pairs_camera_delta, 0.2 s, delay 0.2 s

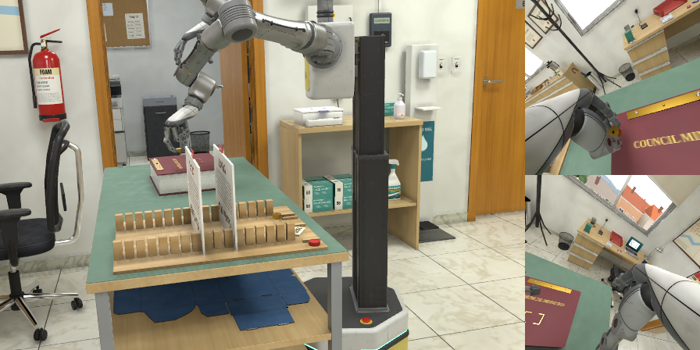R -259 -432 2124, 4 97 23, -100 3 5, 104, tips 9 -10 133, 25 112 135, 7 113 135, -11 113 131. L -289 -92 1921, 5 97 22, 79 -17 58, 15, tips 16 -35 134, 26 -65 135, 6 -66 135, -12 -47 60. Base. Camera 1333, -3 -97 -23

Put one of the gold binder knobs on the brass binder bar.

R: position x=+0 y=-1 z=+0 rotation rx=-0.1 ry=+0.0 rz=+0.0 | L: position x=-71 y=+17 z=+17 rotation rx=+1.0 ry=+13.2 rz=+3.9 grip=-15 thumb thumb_x=+0 thumb_y=-19 thumb_z=-6 index index_x=-3 index_y=+10 index_z=-4 middle middle_x=+0 middle_y=+10 middle_z=-5 ring ring_x=+0 ring_y=+0 ring_z=+0 | base forward=+0 left=+0 turn_left=+0.0
